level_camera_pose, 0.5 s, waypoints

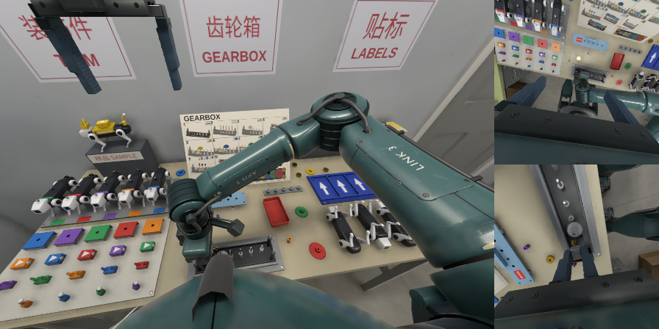R -103 448 173, 1 100 0, 8 0 -100, 19. L -169 73 266, 0 100 0, 99 0 14, 110. Base. Head -8 42. Camera 535, 0 67 74, 100 0 0
R474612293501600500508500400019 L458518317500600500599500514110 B500500500 E500500

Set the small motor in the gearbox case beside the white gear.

R473619292500600500513501401000 E500499
